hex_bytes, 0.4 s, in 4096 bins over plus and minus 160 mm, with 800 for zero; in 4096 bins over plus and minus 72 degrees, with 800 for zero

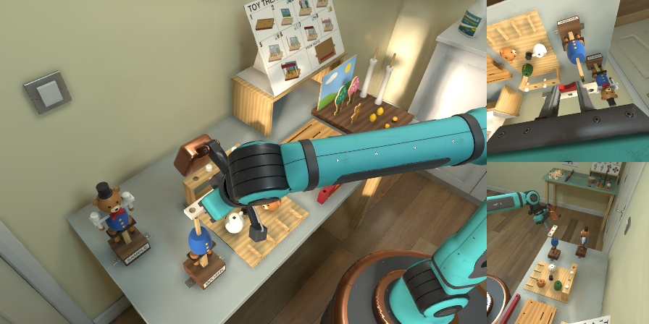R -57 584 429, -36 86 37, -72 0 -70, 31. Camera 875, 0 73 69, 100 0 0

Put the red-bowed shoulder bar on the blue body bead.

80A8BD8437FC80A7F9FFF
